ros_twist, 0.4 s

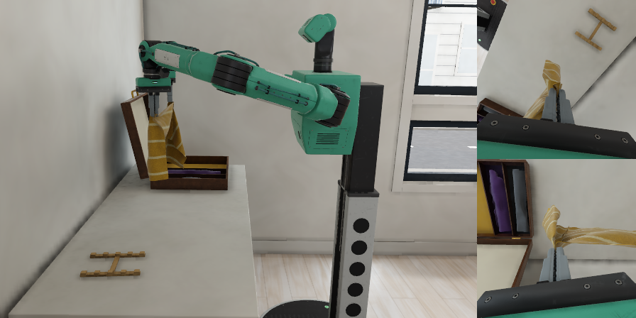R 675 -193 464, 0 1 -100, -19 98 1, 2. L 675 191 461, 1 -1 -100, 91 41 0, 3. Base. Camera 405 1667 686, -2 -97 -25, -100 1 2

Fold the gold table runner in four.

right_twist: {linear: {x: 0.088, y: -0.061, z: -0.003}, angular: {x: 0.01, y: 0.00, z: 0.33}}
right_gripper: {position: 0.004}
left_twist: {linear: {x: 0.090, y: -0.048, z: 0.000}, angular: {x: 0.01, y: 0.00, z: -0.64}}
left_gripper: {position: 0.000}
cmd_vel: {linear: {x: 0.000, y: 0.000}, angular: {z: 0.000}}
